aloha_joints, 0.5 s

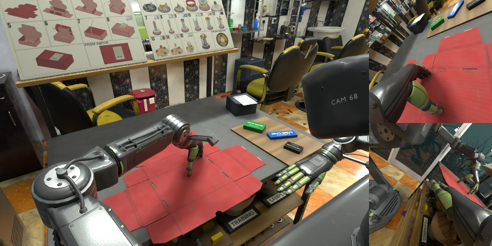R joints 51 103 -75 119 148 -58 -97, 265 -317 806, 3 29 -96, 11 95 29, 29, tips 56 104 74, 27 144 96, 4 151 105, -17 145 97, -39 121 88. L joints 99 20 -96 91 84 -52 24, 511 -52 877, 0 0 -100, -62 78 0, 92, tips 15 7 124, 21 -100 125, 4 -100 125, -12 -101 122, -28 -101 104. Torso joints 285. Base. Camera 11 252 1366, 77 -41 -49, -49 -87 -3
[1.719, 0.356, -1.675, 1.594, 1.467, -0.907, 0.418, 0.96, 0.015, 0.007, 0.124, 0.021, -0.100, 0.125, 0.004, -0.100, 0.125, -0.012, -0.101, 0.122, -0.028, -0.101, 0.104, 0.896, 1.806, -1.301, 2.069, 2.581, -1.011, -1.696, 0.30, 0.056, 0.104, 0.074, 0.027, 0.144, 0.096, 0.004, 0.151, 0.105, -0.017, 0.145, 0.097, -0.039, 0.121, 0.088, 0.285, 0.000, 0.000, 0.000]

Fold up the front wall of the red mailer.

[1.691, 0.354, -1.689, 1.595, 1.435, -0.886, 0.428, 0.96, 0.015, 0.007, 0.124, 0.021, -0.101, 0.125, 0.004, -0.100, 0.125, -0.012, -0.101, 0.122, -0.028, -0.101, 0.104, 0.814, 1.619, -1.303, 2.277, 2.298, -0.679, -1.395, 0.28, 0.056, 0.104, 0.074, 0.026, 0.143, 0.096, 0.004, 0.153, 0.102, -0.017, 0.145, 0.097, -0.040, 0.122, 0.085, 0.285, 0.000, 0.000, 0.000]
